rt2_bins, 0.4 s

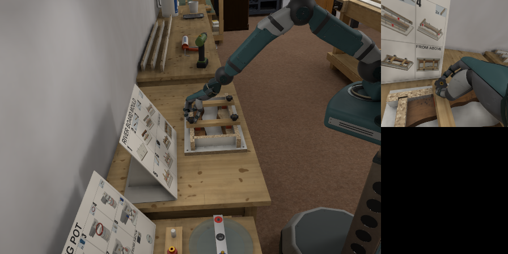R 614 395 62, -5 35 -94, 99 14 0, 12, tips 14 29 124, 19 66 125, 6 45 63. Base. Camera -182 1160 732, 61 -58 -54, -72 -69 -7

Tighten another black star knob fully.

0 128 127 128 166 132 94 255 128 128 128 128 128 129 128 128 128 128 128 128
